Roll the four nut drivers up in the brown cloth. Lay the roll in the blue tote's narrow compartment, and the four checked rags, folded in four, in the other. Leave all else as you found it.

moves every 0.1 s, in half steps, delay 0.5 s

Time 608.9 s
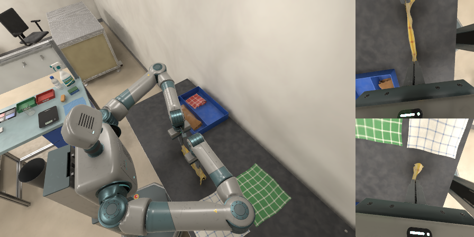C549 R497749368500600500414500449002e527677289 L474749408500600500414500449002e446665486

hold
hold
hold
hold
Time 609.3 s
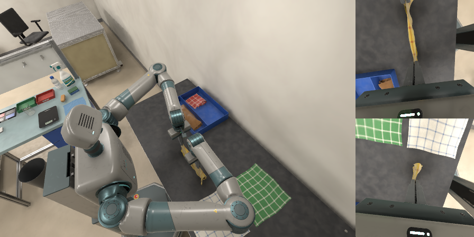C549 R497749368500600500414500449002e527677289 L474749408500600500414500449002e446665486

hold
hold
hold
hold
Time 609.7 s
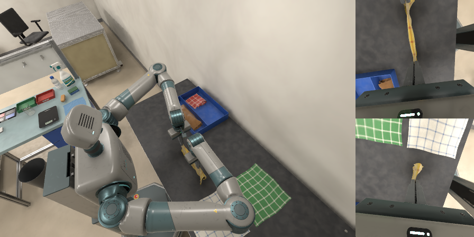C549 R497749368500600500414500449002e527677289 L474749408500600500414500449002e446665486

hold
hold
hold
hold
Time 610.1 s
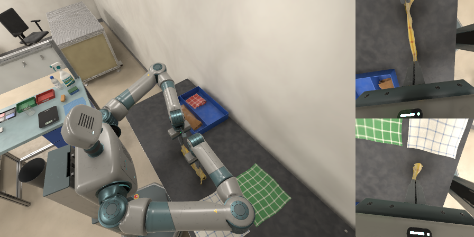C549 R497749368500600500414500449002e527677289 L474749408500600500414500449002e446665486

hold
hold
hold
hold
